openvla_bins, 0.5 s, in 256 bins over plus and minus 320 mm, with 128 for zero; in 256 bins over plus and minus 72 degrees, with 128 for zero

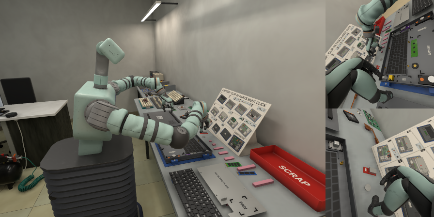R 250 141 1076, 2 95 31, 63 -25 73, 18, tips 13 18 90, 14 60 92, 5 36 63. L 36 16 1175, 5 95 32, -87 -12 49, 24, tips 13 -13 104, 13 -65 105, 5 -36 62. Base. Camera 534, -3 -95 -32

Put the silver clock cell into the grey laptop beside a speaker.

130 134 137 128 129 128 56 128 128 128 128 128 128 128 128 128 117 112 155 130 145 134 79 128 128 128 128 128 128 128 128 128 128 128 128
